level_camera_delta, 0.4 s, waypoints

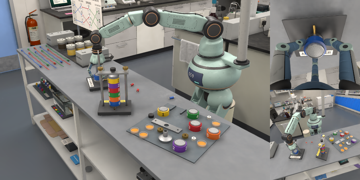R -245 716 1690, -1 100 0, -31 0 -95, 55, tips 0 -35 146, 30 18 146, -32 19 146. Base. Camera 783, -1 44 90, 100 2 0

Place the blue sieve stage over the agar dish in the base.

R501509499500500500485t500511497i488493496m513492496
